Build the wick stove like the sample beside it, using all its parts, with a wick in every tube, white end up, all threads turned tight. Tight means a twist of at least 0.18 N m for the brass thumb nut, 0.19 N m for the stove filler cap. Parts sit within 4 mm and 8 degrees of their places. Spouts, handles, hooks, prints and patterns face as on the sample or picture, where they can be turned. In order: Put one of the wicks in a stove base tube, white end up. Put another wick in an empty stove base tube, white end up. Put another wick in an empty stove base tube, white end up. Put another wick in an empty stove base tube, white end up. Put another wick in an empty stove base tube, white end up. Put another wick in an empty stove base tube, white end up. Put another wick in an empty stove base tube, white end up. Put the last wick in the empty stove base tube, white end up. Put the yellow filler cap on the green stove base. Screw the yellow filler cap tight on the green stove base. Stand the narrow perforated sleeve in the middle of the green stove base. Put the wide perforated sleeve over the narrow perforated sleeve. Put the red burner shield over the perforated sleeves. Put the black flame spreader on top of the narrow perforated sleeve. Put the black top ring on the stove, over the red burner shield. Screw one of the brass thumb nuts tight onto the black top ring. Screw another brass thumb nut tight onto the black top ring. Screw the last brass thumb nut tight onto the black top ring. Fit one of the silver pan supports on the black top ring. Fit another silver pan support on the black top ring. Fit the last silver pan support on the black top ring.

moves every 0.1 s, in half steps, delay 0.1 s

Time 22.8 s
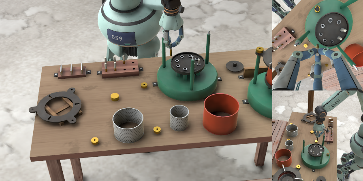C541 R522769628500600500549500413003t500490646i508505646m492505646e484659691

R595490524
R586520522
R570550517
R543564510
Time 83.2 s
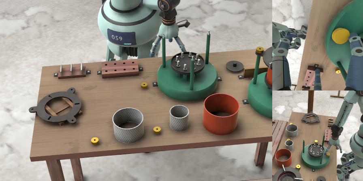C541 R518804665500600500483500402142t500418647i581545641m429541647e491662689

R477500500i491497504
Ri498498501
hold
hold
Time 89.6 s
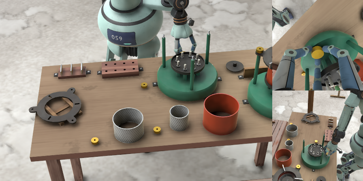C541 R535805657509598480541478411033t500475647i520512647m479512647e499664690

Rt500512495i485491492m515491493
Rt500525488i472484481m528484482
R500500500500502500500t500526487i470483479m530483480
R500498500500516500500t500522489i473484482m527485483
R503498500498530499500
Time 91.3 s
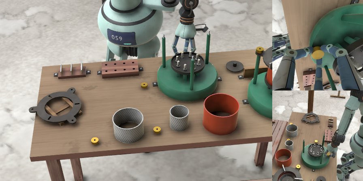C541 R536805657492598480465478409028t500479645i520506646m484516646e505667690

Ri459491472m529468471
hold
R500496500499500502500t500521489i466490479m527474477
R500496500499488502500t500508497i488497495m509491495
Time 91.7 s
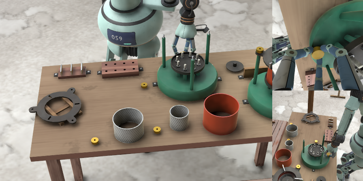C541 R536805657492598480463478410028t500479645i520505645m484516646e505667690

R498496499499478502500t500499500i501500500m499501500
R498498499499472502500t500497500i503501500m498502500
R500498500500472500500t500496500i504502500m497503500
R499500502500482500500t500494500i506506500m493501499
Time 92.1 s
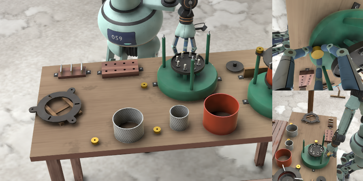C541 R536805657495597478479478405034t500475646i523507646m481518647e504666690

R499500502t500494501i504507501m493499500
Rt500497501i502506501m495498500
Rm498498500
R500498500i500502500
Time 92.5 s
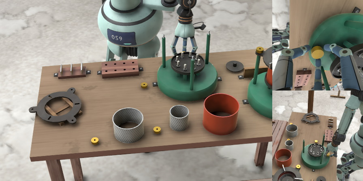C541 R536805657496597478484478404045t500469646i527514647m474517646e503666690

R500480500m499499500
R500460500
R497446498510500500500
R497438490521500498500
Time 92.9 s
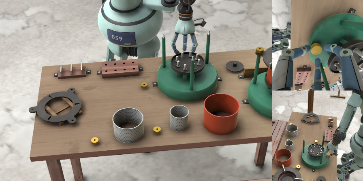C541 R535799657496598479484478404045t500469647i527515647m474515646e501663693

R496428472528500496500
R496424452531500496500
R496432432524500495500
R491444416
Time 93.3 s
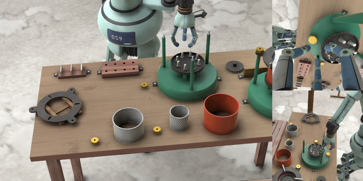C541 R535783649499600498484498401045t500469647i527515647m474515646e491659695

R477454410
R465458411
R451464415
R442468421
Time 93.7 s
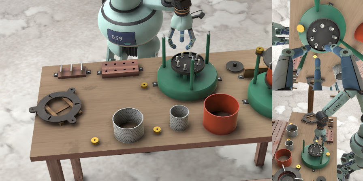C541 R529773630500600500484500401045t500469647i527515647m474515646e488661690

R434468428
R429468431
R423468437
R419470441
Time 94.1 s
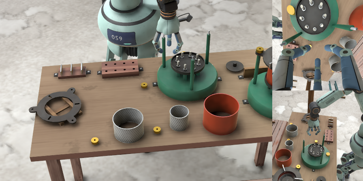C541 R514765614500600500484500401045t500469647i527515647m474515646e483662685

R419470444
R421470445
R433474452
R448480463
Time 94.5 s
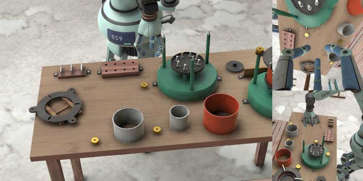C541 R496759602500600500484500401045t500469647i527515647m474515646e477664681

R472490481
hold
hold
hold
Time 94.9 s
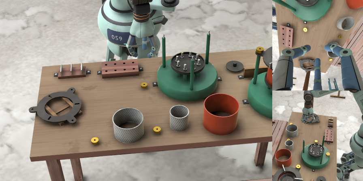C541 R491757598500600500484500401045t500469647i527515647m474515646e475665679

B500500501
B503503509
B508509524
B513516540
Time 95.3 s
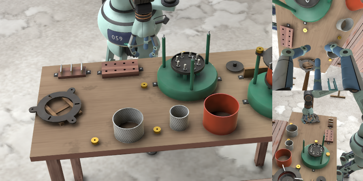C541 R494757598500600500486500401045t500469647i527515647m474515646e476665679

B517522553
B519526563
B520527566
B519526564
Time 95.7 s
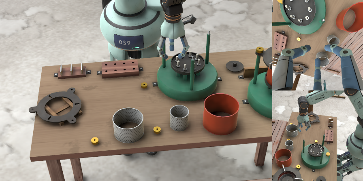C541 R523757594500600500503500400045t500469647i527515647m474515646e490665672

B518523558
B515518548
B510512532
B504506516
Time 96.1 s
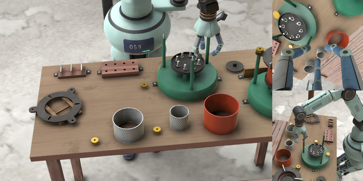C541 R552757596500600500519500402045t500469647i527515647m474515646e507665666

hold
hold
hold
hold
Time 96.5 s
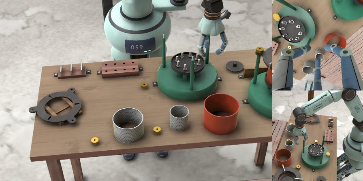C541 R554757597500600500521500402045t500469647i527515647m474515646e510665666

hold
R500500500
hold
hold
R490488487t500492500i507505500m493504500
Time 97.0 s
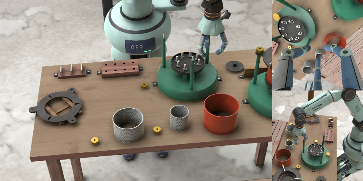C541 R554757596500600500521500402045t500469647i527515647m474515646e510665666

R473482472t500480500i517510500m482510500
R457504455t500477500i520512500m480511500
R446532442500498500500
R443548437
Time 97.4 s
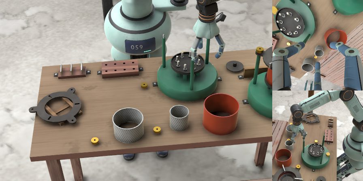C541 R547757589500600500521500402085t500449647i543525647m457525647e508666664

R443556437m497502500
R445562441
R448564443500498500500
R453570447
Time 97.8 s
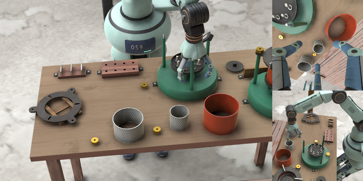C541 R535769576500600500522500402094t500445647i548528647m452527647e506674653

R458576453
R465584461
R471586468
R483576482
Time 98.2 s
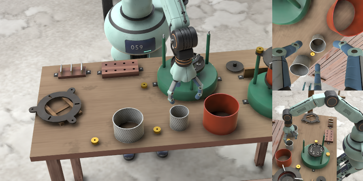C541 R526787566500600501522501403094t500445647i548528647m452527647e504685643

R492560491
R498532499500498500500
R500510500
hold
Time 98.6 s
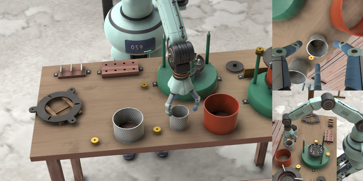C541 R524797564500600501523501403094t500445647i548528647m452527647e504692638

hold
R498518499
R497538498
R498546499
R500542500
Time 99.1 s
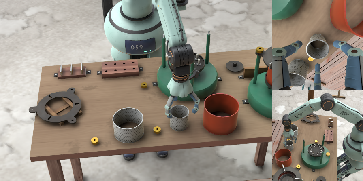C541 R523801564500600501523500403095t500445647i548528647m452527647e505694636

R500526500497500500500
hold
R500500500500500500500
hold
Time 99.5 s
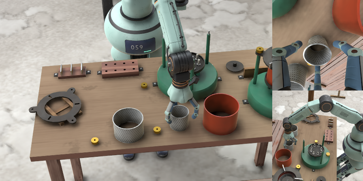C541 R523807564500600500523500403095t500445647i548528647m452527647e505697635

hold
R500498500t500505500i496498500m504498500
hold
Rt500505500i496498500m504498500
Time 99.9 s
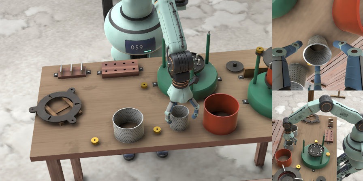C541 R523807564500600500523500403093t500446647i547527647m453527647e505697635

Rt500504500i496497500m504498500
Rt500504500i496497500m504498500
Rt500505500i496497500m504497500
Rt500505500i496498500m504497500
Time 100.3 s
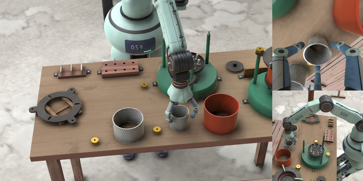C541 R523807564500600500523500403081t500452647i542524647m458525647e505697635

Rt500505500i496498500m504497500
Rt500505500i496498500m505498500
Rt500501500i496498500m501500500
Rt500502500i498499500m502498500
Rt500506498i492496498m508495498
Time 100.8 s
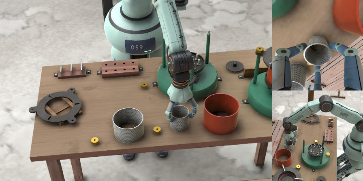C541 R523807564500600500523500403071t500457647i538522647m461522647e505697635

Rt500511498i487492497m514491497
Rt500512497i485491496m515491496
R500496500
R500476500i486492497
R499450502
R497424510
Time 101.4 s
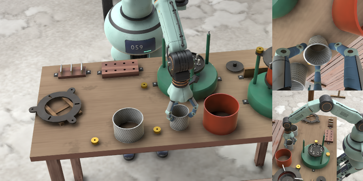C541 R523805564500600500523500403069t500458646i537521646m463522646e505696635

R494406521
R491404536
R486414552
R481428568
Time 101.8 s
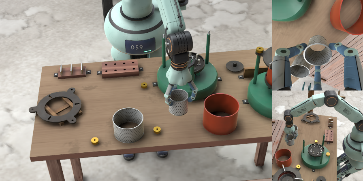C541 R522786568500600500523500403069t500458646i537521646m463522646e503683643

R477442580
R479454592
R484466598
R498470599
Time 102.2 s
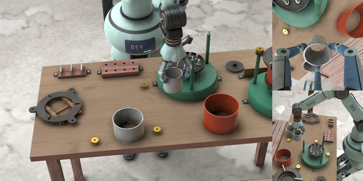C541 R518773585500600499523499403069t500458646i537521646m463522646e498667659

R512468597
R527468593
R543470590
R555474584
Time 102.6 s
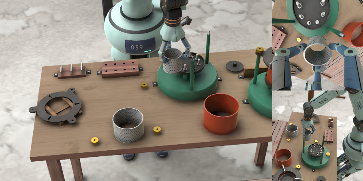C541 R520766607500600499523499403069t500458646i537521646m463522646e495656677

R561482579
R560506573
R555532564
R535548539
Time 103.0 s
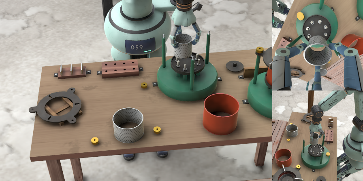C541 R533763624500600499523500403069t500458646i537521646m463522646e495652687

R516552515
R503532502
R500510500
hold
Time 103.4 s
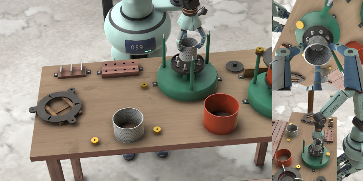C541 R538772629500600500523500403069t500458646i537521646m463522646e498654684

hold
R500504497
R500512497
R498524499m514490497
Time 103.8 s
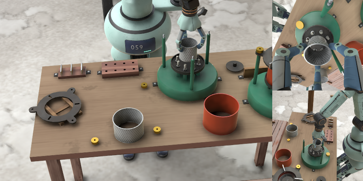C541 R537773629500600500523500403069t500458646i537521646m463522646e499654684

R500532500
R500530500
R501522498
R500514500
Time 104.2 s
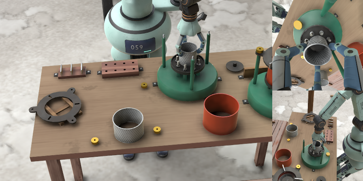C541 R537779629500600500523500403069t500458646i536521646m462521646e501656680

R500512500
hold
hold
Ri487491497
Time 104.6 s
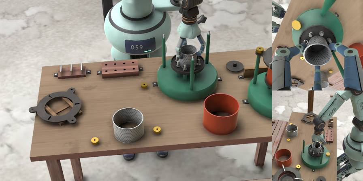C541 R537781629500600500523500403069t500458646i537521646m462521646e502656679

hold
Rt500509499i490493498m511493498
Rt500503500i497498500m504498500
R500500500t500499500i501501500m499501500
R500498500t500497500i502502500m497502500
R500494500t500495500i504503500m496502500
R500478500t500483500i514508500m486508500
R500460500t500474500i523513500m478513500
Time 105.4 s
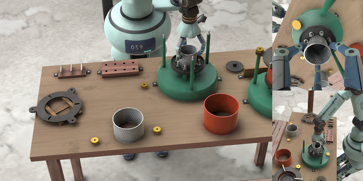C541 R537780629500600500523500403078t500453647i540524647m459524647e501656679

R495444496t500476500i524513500m477514500
R487432490m485509499
R466434475t500491499i507504499
R445446456t500495500
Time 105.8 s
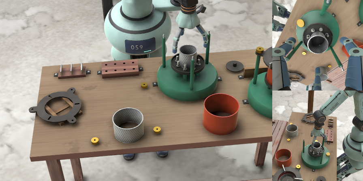C541 R535767627500600500523500403134t500426647i566538647m434538647e497653686

R431474443t500498500
R423498437
R424516435
R425524436
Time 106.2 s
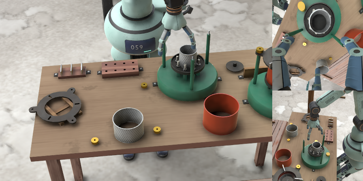C541 R520762615501600500523500403138t500423647i567538647m434538647e493653685

R427528435
R429530431
R433530427
R437530425
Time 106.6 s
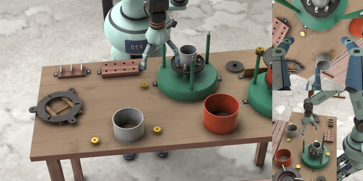C541 R503768600501600501523500403138t500423647i567538646m434538647e492657674

R439530421
R443528419
R445530416
R450530417
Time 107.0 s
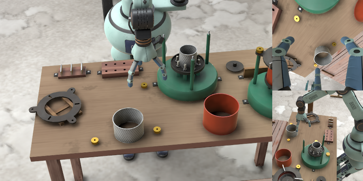C541 R490774583500600501523500403138t500423647i567538646m434538647e488666659

R451534415
R454540418
R457552425
R462562434
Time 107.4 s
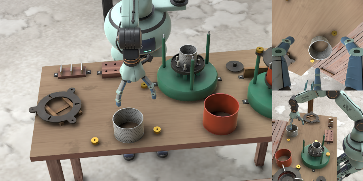C541 R479783565500600501523501403138t500423647i567538646m433538647e484680644

R475564456
R488556476
R497532490
R500512497
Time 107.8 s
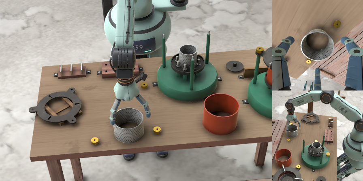C541 R474795556500600500523500403138t500423647i567538646m433538647e481693634

hold
hold
R500518500
R497536500
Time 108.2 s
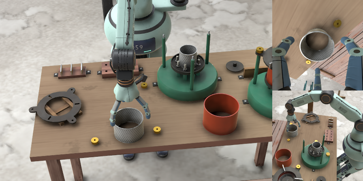C541 R474796556500600500523500403138t500423647i567538646m433538647e481694634

R496544499
R497544500
R500528500
hold
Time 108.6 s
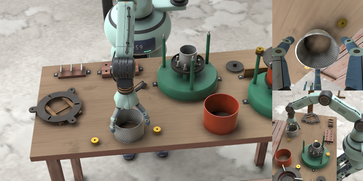C541 R473806556500600500523500403138t500423647i567538646m433538647e481699632

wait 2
Rt500506500i495497500m505497500
hold
Ri496498500
Rt500502500i496498500m504498500
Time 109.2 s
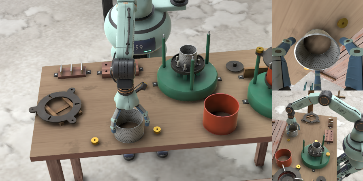C541 R474806556500600500523500403128t500428647i563536647m438536647e481699631

Ri496498500m504498500
Rt500502500i496497500m504498500
Rt500503500i496497500m504497500
Rt500504500i496497500m504497500
Rt500504500i495498500m504497500
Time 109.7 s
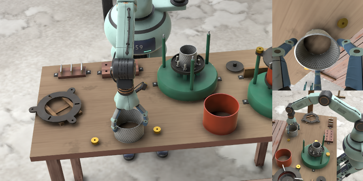C541 R474806556500600500523500403116t500432647i557532647m443533647e481699631

Rt500499500i499500500m501499500
Rt500504501i493496501m507496501
Rt500509501i487493501m514493501
Rt500513501i484491501m517491501
Rt500512501
R500488503
R504464505
